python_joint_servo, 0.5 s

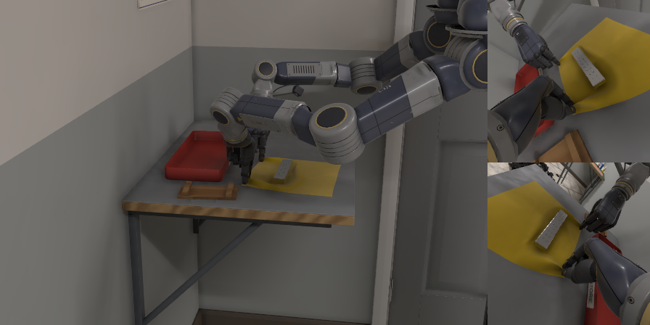R joints 35 61 -69 59 90 -79 -73, 556 -155 867, 0 0 -100, 4 100 0, 0, tips 15 39 125, 19 51 126, 6 44 72, -10 40 64, -21 39 57. L joints 15 65 -70 50 92 -71 -67, 566 15 867, 0 0 -100, 4 100 0, 0, tips 15 -39 126, 16 -53 126, 6 -43 72, -10 -40 64, -21 -39 57. Torso joints 587. Base. Camera 309 1471 1417, 17 -93 -33, -98 -18 0
right.servo_j([0.613, 1.069, -1.197, 1.028, 1.563, -1.380, -1.273])
right.gripper.move(0.000)
right.move_thumb(0.015, 0.039, 0.125)
right.move_index(0.019, 0.051, 0.126)
right.move_middle(0.006, 0.044, 0.072)
right.move_ring(-0.010, 0.040, 0.064)
right.move_little(-0.021, 0.039, 0.057)
left.servo_j([0.265, 1.138, -1.229, 0.880, 1.614, -1.246, -1.176])
left.gripper.move(0.000)
left.move_thumb(0.015, -0.039, 0.126)
left.move_index(0.016, -0.053, 0.126)
left.move_middle(0.006, -0.043, 0.072)
left.move_ring(-0.010, -0.040, 0.064)
left.move_little(-0.021, -0.039, 0.057)
torso.move(0.587)
base.move(0.000, 0.000, 0.000)

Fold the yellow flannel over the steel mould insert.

right.servo_j([0.628, 1.079, -1.188, 1.060, 1.565, -1.400, -1.250])
right.move_thumb(0.017, 0.055, 0.120)
right.move_index(0.019, 0.037, 0.121)
right.move_middle(0.006, 0.044, 0.067)
right.move_ring(-0.010, 0.040, 0.059)
right.move_little(-0.020, 0.039, 0.054)
left.servo_j([0.283, 1.148, -1.223, 0.919, 1.609, -1.263, -1.148])
left.move_thumb(0.016, -0.055, 0.120)
left.move_index(0.019, -0.038, 0.121)
left.move_middle(0.006, -0.043, 0.066)
left.move_ring(-0.010, -0.040, 0.058)
left.move_little(-0.021, -0.040, 0.053)
